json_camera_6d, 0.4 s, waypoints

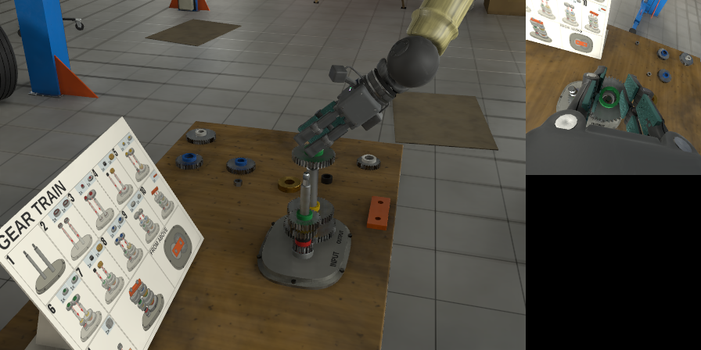R 92 -71 1075, -71 53 47, 23 -46 86, 33. Base. Camera 688, 1 -88 -48
{"arm": {"position": [0.092, -0.071, 1.075], "rotation": [-0.666, -0.718, -0.201, 0.233, -0.456, 0.859], "gripper": 0.033}, "base": [0.000, 0.000, 0.000]}

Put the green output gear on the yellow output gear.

{"arm": {"position": [0.092, -0.046, 1.088], "rotation": [-0.667, -0.717, -0.200, 0.232, -0.456, 0.859], "gripper": 0.023}, "base": [0.000, 0.000, 0.000]}
